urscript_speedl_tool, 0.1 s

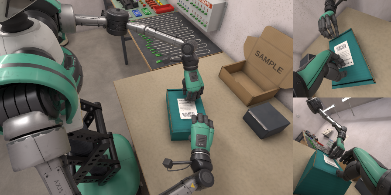R 166 587 355, 14 62 77, 12 -78 61, 29, tips 16 25 124, 21 68 126, 4 69 125, -12 69 121, -28 71 109. L 161 602 517, -4 98 17, -26 -17 95, 15, tips 15 -31 125, 21 -62 125, 4 -62 125, -13 -62 122, -27 -64 109. Base. Camera 693, -3 76 65, 100 4 0

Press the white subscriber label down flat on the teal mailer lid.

speedl(in_tool([-0.014, -0.010, -0.018, 0.07, -0.51, 0.46]), a=5) # right
rq_move(163) # right
set_thumb([0.000, 0.000, 0.000]) # right
set_index([0.000, 0.000, 0.000]) # right
set_middle([0.000, 0.000, 0.000]) # right
set_ring([0.000, 0.000, 0.000]) # right
set_little([0.000, 0.000, 0.000]) # right
speedl(in_tool([0.000, 0.000, 0.000, 0.00, 0.00, 0.00]), a=5) # left
rq_move(209) # left
set_thumb([0.000, 0.000, 0.000]) # left
set_index([0.000, 0.000, 0.000]) # left
set_middle([0.000, 0.000, 0.000]) # left
set_ring([0.000, 0.000, 0.000]) # left
set_little([0.000, 0.000, 0.000]) # left
set_base([0.000, 0.000, 0.00])
